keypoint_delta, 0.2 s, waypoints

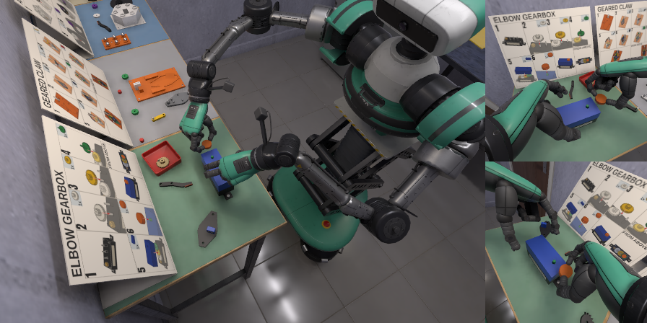R -78 706 495, 29 94 -18, -53 0 -85, 14, tips 17 26 108, 17 66 108, 7 45 62, -10 43 55, -22 42 50. L -22 677 414, -26 84 47, 88 2 47, 82, tips 15 1 124, 23 -96 126, 6 -95 125, -10 -41 62, -22 -40 55. Base. Camera 795, 4 85 53, 100 -5 0

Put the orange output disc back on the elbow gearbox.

R515502473491500488506500512t500512494i502487494m500500500r500500500l501500500 L532468490518508485512509496t500501500i500501500m500501500r500500502l501501504 B500500500
